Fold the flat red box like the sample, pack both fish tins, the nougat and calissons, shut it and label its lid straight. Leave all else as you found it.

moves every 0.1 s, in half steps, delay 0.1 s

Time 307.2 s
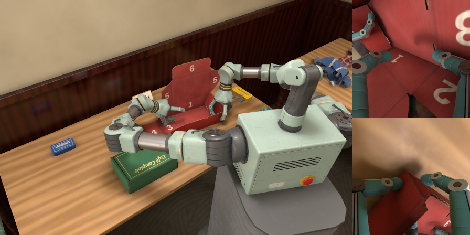C542 R555745528491596473422476442036t500476634i523513643m477515644e624676517 L498738531565558549458581459070t500548647i539477647m468482648e448688434

R510504498483498483500m516489491 L507524495498502499500
R511506499482498485500i487490493m514490492
R510508498485498487500 L508522496
R510510498486498491500i490490494
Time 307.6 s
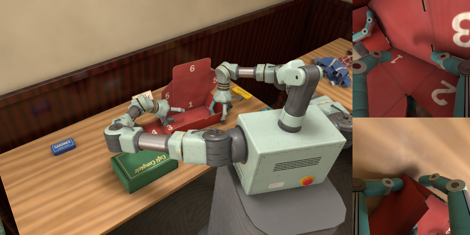C542 R556746528500593465421478443030t500478633i519511642m479514643e618676516 L498739531565558549458581459069t500545647i539477647m468480648e448688435

R507514498490500494500t500506497i489490487m513490487
R506518500491500495500t500514490i483488474m516487475
R506516500t500515492i488492480m510489482
R504510501t500512495i489492485m507491487
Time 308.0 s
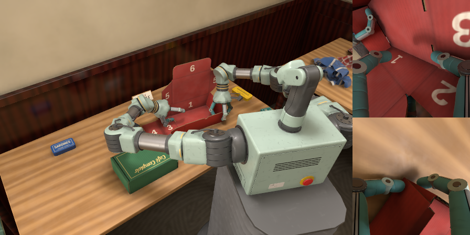C542 R557748527503591459420478444023t500480630i517509635m484512635e613677515 L498739531565559549458581459070t500546647i539477647m468480648e448688435

Rt500514493i489492489m509492490
Rt500514492m511493490
Rt500512494i492493493m508495493
Rt500508496i497496497m502498497
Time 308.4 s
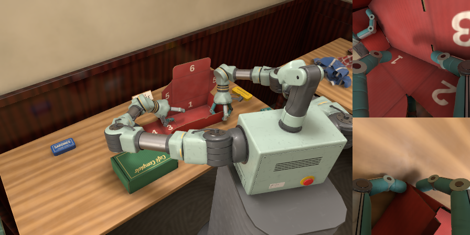C542 R559749528504591459420478444019t500483630i516508631m484509631e613678514 L498739531564559549458581459070t500546647i539477647m468480648e448688435

Rt500506497i501498499m498500499
R494496500t500511494i495495496m504496497
R496496502499498502500t500515490i489493491m510492492
R499498504499496502500i488493491
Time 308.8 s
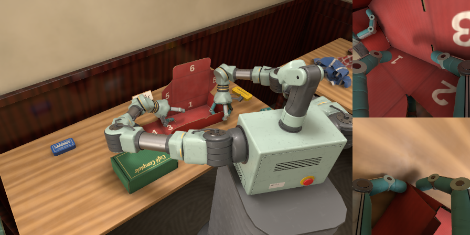C542 R559749528504591459420478444020t500483630i517507631m484511631e613678514 L498739531564559549458581459070t500546647i539477647m468480648e448688435

R498498506499494502500t500517489i486492491m512491492
R499498507499494502500m511492493
R499498507499494502500t500516489i487491492m510493493
R499500504496496502500m510494493
